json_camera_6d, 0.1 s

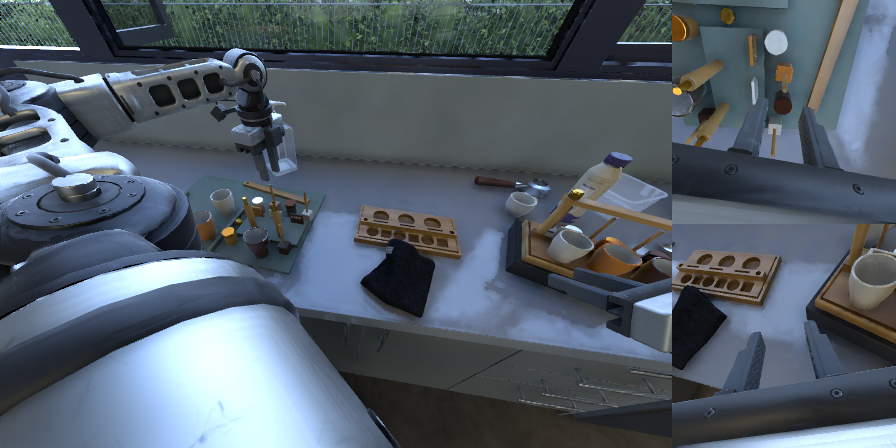R 377 88 358, -19 -16 97, 97 -16 16, 41. L -164 -130 555, 0 70 71, 42 -65 63, 32. Base. Head 48 45. Camera 439, 0 -71 -71
{"right": {"position": [0.377, 0.088, 0.358], "rotation": [-0.134, -0.974, -0.183, 0.973, -0.164, 0.163], "gripper": 0.041}, "left": {"position": [-0.164, -0.130, 0.555], "rotation": [-0.907, -0.298, 0.297, 0.421, -0.650, 0.633], "gripper": 0.032}, "base": [0.000, 0.000, 0.000], "head": [0.831, 0.785]}

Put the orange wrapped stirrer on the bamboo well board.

{"right": {"position": [0.377, 0.088, 0.358], "rotation": [-0.134, -0.974, -0.183, 0.973, -0.164, 0.162], "gripper": 0.041}, "left": {"position": [-0.175, -0.130, 0.559], "rotation": [-0.905, -0.307, 0.294, 0.425, -0.646, 0.634], "gripper": 0.032}, "base": [0.000, 0.000, 0.000], "head": [0.830, 0.785]}
